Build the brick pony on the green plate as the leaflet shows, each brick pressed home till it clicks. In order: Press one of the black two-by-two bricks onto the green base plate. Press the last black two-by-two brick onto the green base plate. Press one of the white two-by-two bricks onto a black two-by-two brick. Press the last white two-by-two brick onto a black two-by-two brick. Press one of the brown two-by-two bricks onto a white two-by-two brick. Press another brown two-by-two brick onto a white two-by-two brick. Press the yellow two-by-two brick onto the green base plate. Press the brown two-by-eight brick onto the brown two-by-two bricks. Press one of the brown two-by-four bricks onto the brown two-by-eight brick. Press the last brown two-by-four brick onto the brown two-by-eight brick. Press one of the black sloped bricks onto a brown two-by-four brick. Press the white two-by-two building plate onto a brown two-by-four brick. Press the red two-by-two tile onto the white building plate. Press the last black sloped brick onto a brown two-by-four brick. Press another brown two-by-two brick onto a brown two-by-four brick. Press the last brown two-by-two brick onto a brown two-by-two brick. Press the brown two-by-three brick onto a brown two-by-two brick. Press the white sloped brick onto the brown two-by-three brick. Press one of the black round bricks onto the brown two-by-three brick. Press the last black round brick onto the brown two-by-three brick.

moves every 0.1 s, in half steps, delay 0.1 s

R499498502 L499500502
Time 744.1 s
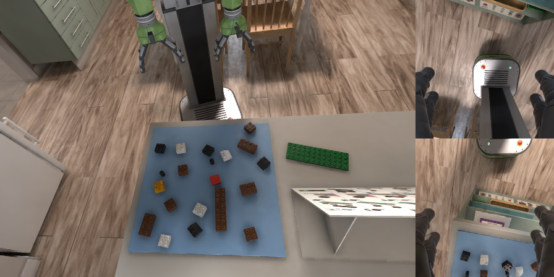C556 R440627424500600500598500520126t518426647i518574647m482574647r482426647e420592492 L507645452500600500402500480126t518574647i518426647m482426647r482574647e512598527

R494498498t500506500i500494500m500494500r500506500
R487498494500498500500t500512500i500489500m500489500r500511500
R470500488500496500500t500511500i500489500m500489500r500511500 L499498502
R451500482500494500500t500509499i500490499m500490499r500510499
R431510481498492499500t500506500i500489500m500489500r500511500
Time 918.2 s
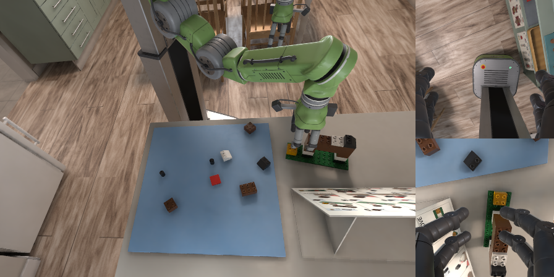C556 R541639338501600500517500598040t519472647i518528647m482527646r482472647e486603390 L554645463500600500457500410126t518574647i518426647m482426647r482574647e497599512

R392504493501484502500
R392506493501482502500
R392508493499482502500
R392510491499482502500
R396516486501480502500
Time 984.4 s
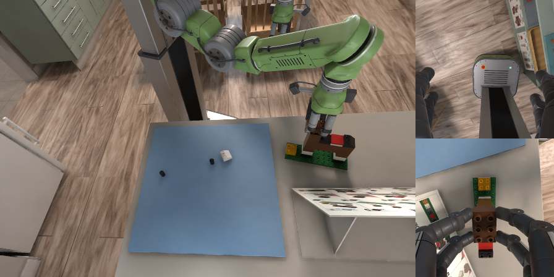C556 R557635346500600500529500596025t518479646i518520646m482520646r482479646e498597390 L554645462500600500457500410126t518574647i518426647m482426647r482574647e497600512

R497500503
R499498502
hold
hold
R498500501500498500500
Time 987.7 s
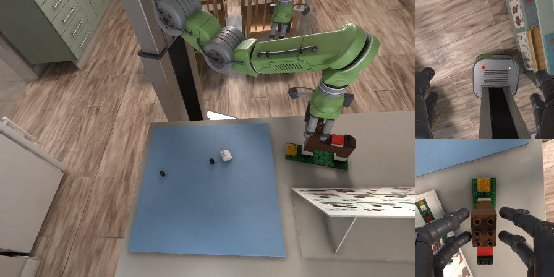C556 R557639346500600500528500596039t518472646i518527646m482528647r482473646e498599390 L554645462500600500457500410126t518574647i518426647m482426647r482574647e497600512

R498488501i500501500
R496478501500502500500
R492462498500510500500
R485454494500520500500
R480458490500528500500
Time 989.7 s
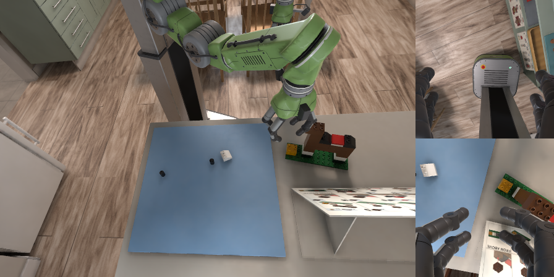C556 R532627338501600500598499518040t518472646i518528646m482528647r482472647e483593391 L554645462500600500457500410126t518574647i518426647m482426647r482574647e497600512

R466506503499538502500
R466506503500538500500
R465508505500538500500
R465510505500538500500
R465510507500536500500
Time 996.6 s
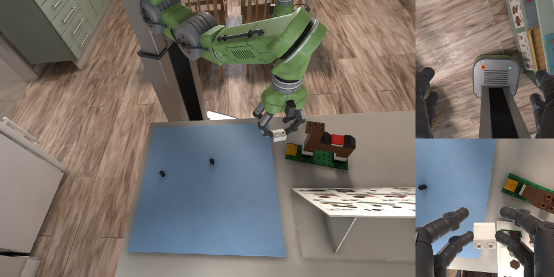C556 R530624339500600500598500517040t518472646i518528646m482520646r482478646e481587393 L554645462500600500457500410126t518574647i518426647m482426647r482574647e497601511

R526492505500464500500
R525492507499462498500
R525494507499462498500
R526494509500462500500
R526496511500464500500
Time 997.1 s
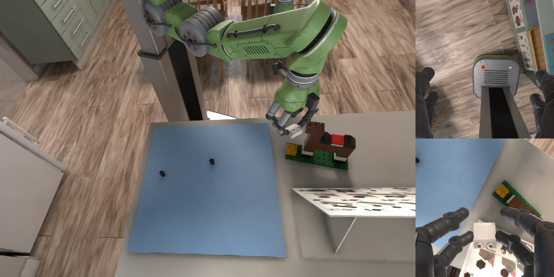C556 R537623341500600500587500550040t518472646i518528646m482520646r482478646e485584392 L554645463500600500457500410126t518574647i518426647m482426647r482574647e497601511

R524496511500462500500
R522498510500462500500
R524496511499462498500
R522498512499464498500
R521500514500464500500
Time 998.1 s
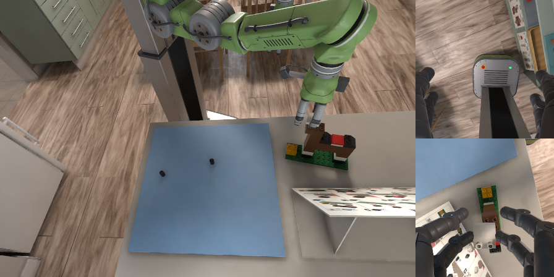C556 R550624346500600500537500593040t518472646i518528646m482520646r482478646e491581393 L554645463500600500457500410126t518574647i518426647m482426647r482574647e497601511

R506510508499486498500
R503510505498492499500
R501506504500496500500
hold
hold
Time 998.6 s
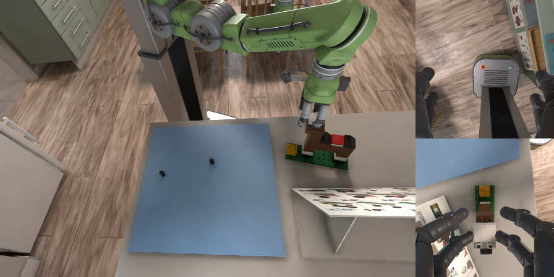C556 R551626347500600500529500596040t518472646i518528646m482520646r482478646e492582394 L554645463500600500457500410126t518574647i518426647m482426647r482574647e497601511

hold
R498508501
R497516503500498500500
R497518503
R499514502
R499508502
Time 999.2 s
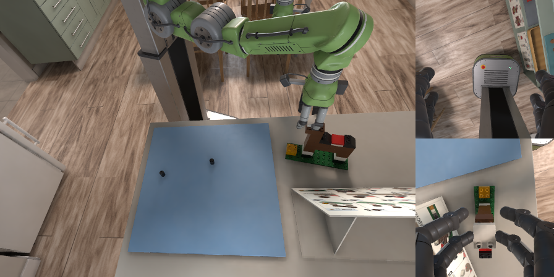C556 R551630348500600500528500596040t518472646i518528646m482520646r482478646e491585394 L554645463500600500457500410126t518574647i518426647m482426647r482574647e497601511

R499504502
hold
hold
hold
R498500501
R498502501
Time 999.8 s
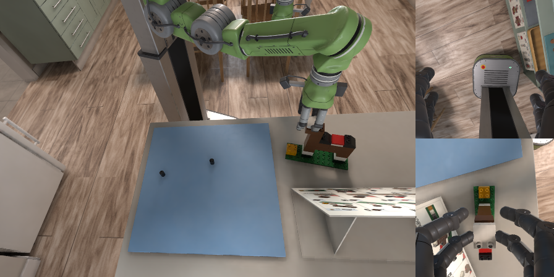C556 R551631348500600500528500596040t518472646i518528646m482520646r482478646e491585394 L554645463500600500457500410126t518574647i518426647m482426647r482574647e497601511

R498504501
R498506501
R498510501
R498514501
R498522501501500502500
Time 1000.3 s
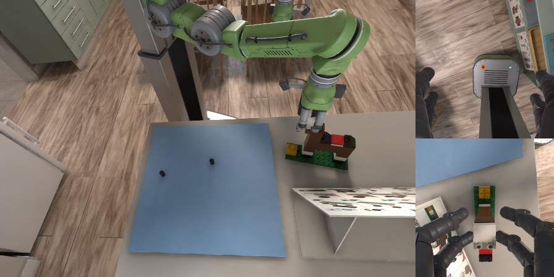C556 R551632348501600500528500596040t518472646i518528646m482520646r482478646e491586394 L554645463500600500457500410126t518574647i518426647m482426647r482574647e497601511

R498528501501500504500
R499524502501500504500
hold
R498508501500500500500
R496504501501500498500
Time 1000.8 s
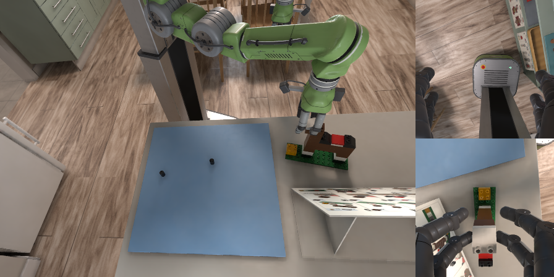C556 R551635348500600500528500596040t518472646i518528646m482520645r482478646e491587394 L554645463500600500457500410126t518574647i518426647m482426647r482574647e497601511

hold
hold
Rm500505500r500494500
Rm500510500r500489500
Rm500510499r500489500
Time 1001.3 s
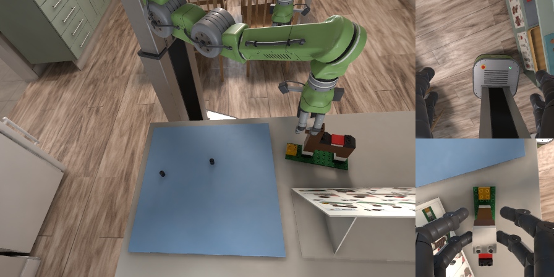C556 R551635348500600500528500596040t518472646i518528646m482524646r482474646e491588394 L554645463500600500457500410126t518574647i518426647m482426647r482574647e497601511

R499498502m500511499r500492500
Rm500504500r500499500
Rm500500501r500503500
Rm500497502r500503501
hold
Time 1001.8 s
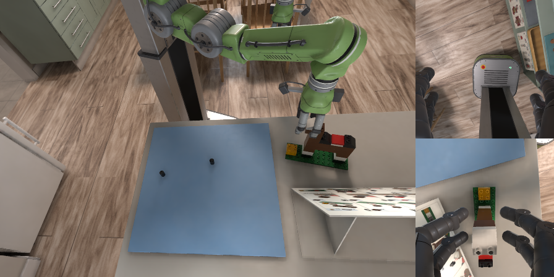C556 R551635348500600500528500596040t518472646i518528646m482531646r482469646e491588394 L554645463500600500457500410126t518574647i518426647m482426647r482574647e497601511

hold
Rr500501500
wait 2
R498484501
R498470501
R498464501
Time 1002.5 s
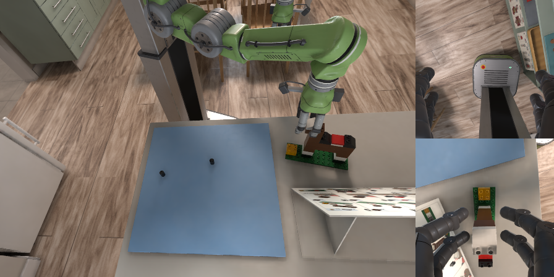C556 R551633347500600500529500596040t518472646i518528646m482530647r482470647e491586394 L554645462500600500457500410126t518574647i518426647m482426647r482574647e497601511

R497466503
R499472502
R499482502
hold
hold
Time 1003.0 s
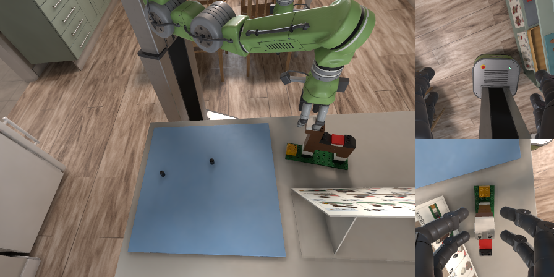C556 R551627348500600500529500596040t518472646i518528646m482530647r482470647e491583394 L554645463500600500457500410126t518574647i518426647m482426647r482574647e497601511

hold
R500498500t500505500i500495500m500494500r500506500
Rt500511500i500490500m500488500r500511500
R500500500t500512500i500489500m500487500r500512500
Rt500512500i500489500m500487500r500513500
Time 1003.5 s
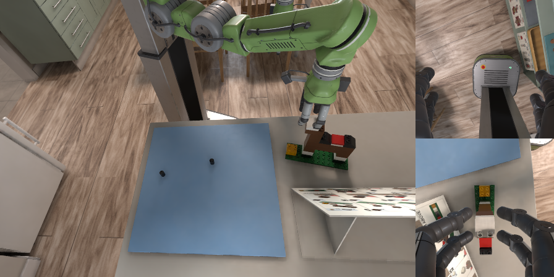C556 R551627347500600500528500596022t518482647i518520646m482520647r482479647e492583393 L554645463500600500457500410126t518574647i518426647m482426647r482574647e497601511

Rt500505500i500490500m500494500r500511500
R498500501t500505500i500496500m500494500r500506500
Rt500501500m500498499r500501499
R498500501t500507498i500492497m500489496r500510496
R498500501t500501500i500498500m500498500r500501500
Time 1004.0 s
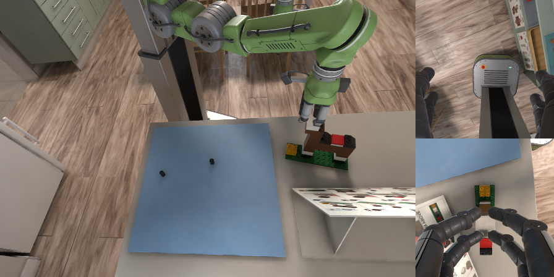C556 R551627347500600500528500596005t519490646i518511646m482510646r482490646e492583393 L554645463500600500457500410126t518574647i518426647m482426647r482574647e497601511

R499502502t500504498i500494498m500494498r500506498
Rt500498501i500502501m500503501r500497501
R499502502i500502501
R498504501
R497508503i500501501
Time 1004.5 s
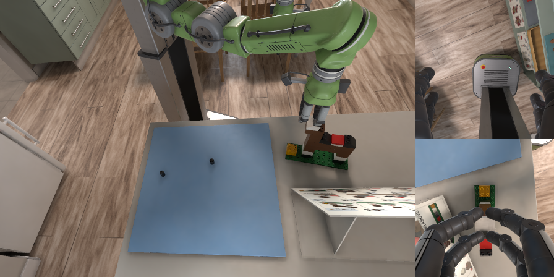C556 R551628347500600500528500596003t519491647i518510646m482509646r482491646e492584393 L554645463500600500457500410126t518574647i518426647m482426647r482574647e497601511

R497512503499500502500r500498501
R498516501m500502501
R498522501501500504500m500502502r500498502
R498526501
R498526501503500505500m500503503
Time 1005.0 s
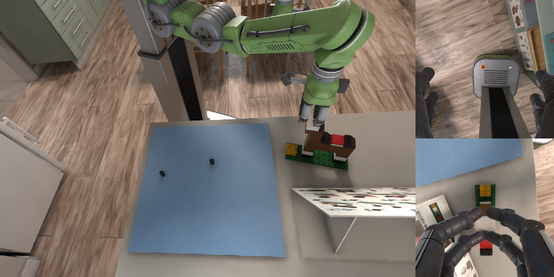C556 R551628347500600499529501596004t519490647i518510647m482509645r482491645e492584393 L554645463500600500457500410126t518574647i518426647m482426647r482574647e497601511

R498524501r500498503
R498514501503500503500
R496502501502500501500m500504503r500497503
R498494501
R498486501m500504502
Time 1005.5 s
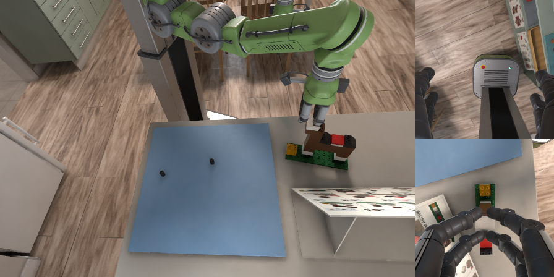C556 R551628347501600499529500596004t519490647i518510647m482510647r482491647e492584394 L554645462500600500457500410126t518574647i518426647m482426647r482574647e497601511

R497486503m500504501
Rm500499499r500500499
Rr500501498
hold
Rt500497500i500502500m500501499r500499499
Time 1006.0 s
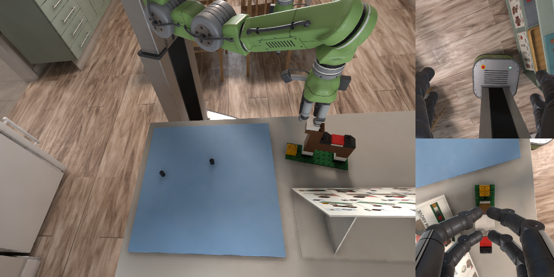C556 R551626347500600500529500596004t519490647i518510647m482511647r482489647e492583393 L554645463500600500457500410126t518574647i518426647m482426647r482574647e497601511

R498490499t500492500i500508500m500507499r500493500
R499482498t500489500i500511500m500510500r500490500
R494480484500498500500t500492500
R489484464500494500500
R481490441500490500500
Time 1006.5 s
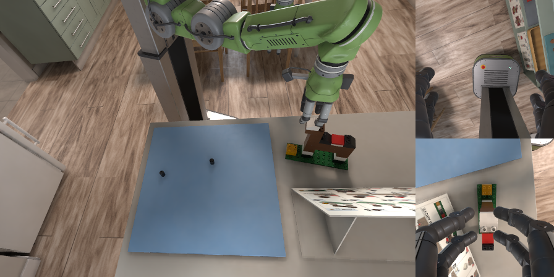C556 R550623343500600500527500596026t518479647i518521647m482520647r482480646e493580391 L554645463500600500457500410126t518574647i518426647m482426647r482574647e497601511

R469496423500488500500
R450502418500486500500
R435504420498484499500
R419506432498482499500
R409510448498482499500
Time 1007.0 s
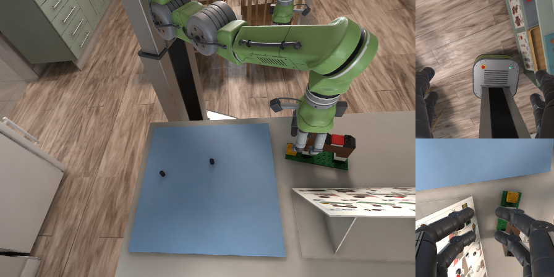C556 R536623322500600500513500599026t518479647i518521647m482521647r482479646e488577381 L554645462500600500457500410126t518574647i518426647m482426647r482574647e497601511

R401516467498484499500e450506501 Le502502499
R397518482498484499500
R397522497499484502500
R399526512499486502500
R402530525499486502500
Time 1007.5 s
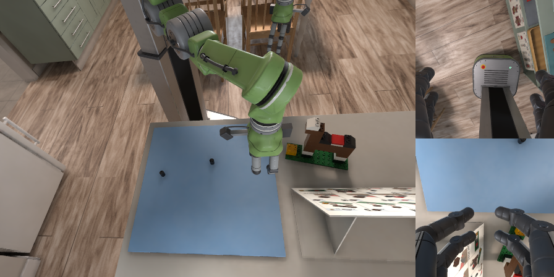C556 R509629318501600500498500600026t518479647i518521647m482521647r482479646e474581385 L554645462500600500457500410126t518574647i518426647m482426647r482574647e497601511

R405534536499486502500e451544549 Le501498498
R411538546499488502500e455552556 Le500496500
R415542553501488502500
R423546560501490502500
R431554562502490501500
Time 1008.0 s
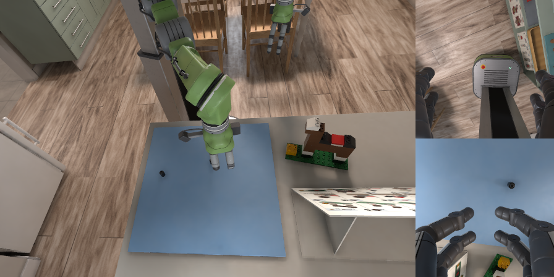C556 R486640329501600499486501599026t518479647i518521647m482521647r482479646e462592402 L554645462500600500457500410126t518574647i518426647m482426647r482574647e497600511

R442564559502492501500
R455566552501494502500
R469562537499496502500
R482554522500496500500
R493540511
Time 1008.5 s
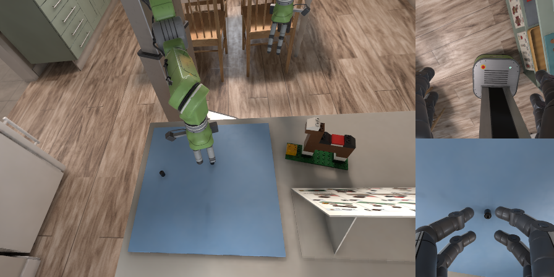C556 R475656341501600499481501598027t518479647i518521647m482521647r482479646e457599415 L554645463500600500457500410126t518574647i518426647m482426647r482574647e497600511

R496526505
hold
R499502502
hold
hold
R498510501
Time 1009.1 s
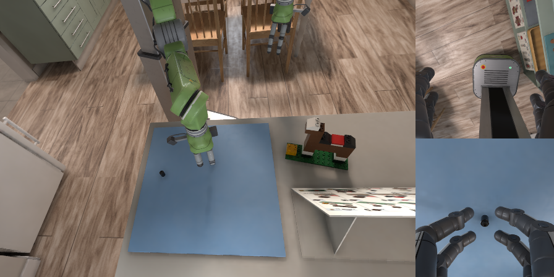C556 R475660341500600500480500598027t518479647i518521647m482521647r482479646e456601416 L554645463500600500457500410126t518574647i518426647m482426647r482574647e497600511

R496522501
R498530501
R498530499
R499524502
R499516502
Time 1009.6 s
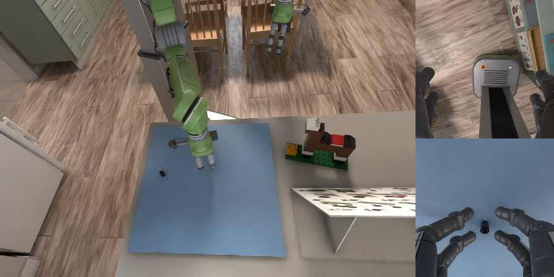C556 R475666341500600500480500598027t518479647i518521647m482521647r482479646e456603416 L554645462500600500457500410126t518574647i518426647m482426647r482574647e497600511

R499508502
hold
hold
Rm500491500r500509500
Rm500483494r500516495
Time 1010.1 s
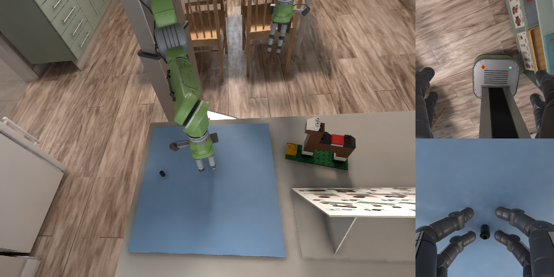C556 R475668341500600500480500598027t518479647i518521647m482519647r482481647e456604416 L554645463500600500457500410126t518574647i518426647m482426647r482574647e497600511

Rm500483494r500516494
Rm500484493r500516493
Rm500484492r500516492
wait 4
R499492502
R500478500
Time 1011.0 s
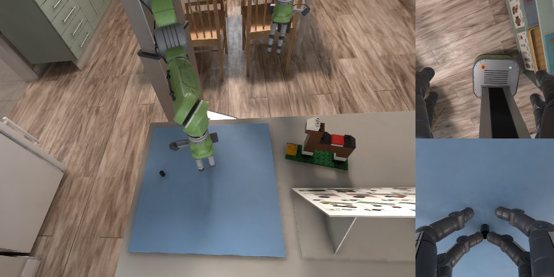C556 R475668341501600500480500598026t518479647i518521647m482510644r482490644e456603416 L554645463500600500457500410126t518574647i518426647m482426647r482574647e497601511

R503458497
R507442491500502500500
R516424480500504500500
R527414468500504500500e515476454 Le500498500
R541414457502506501500
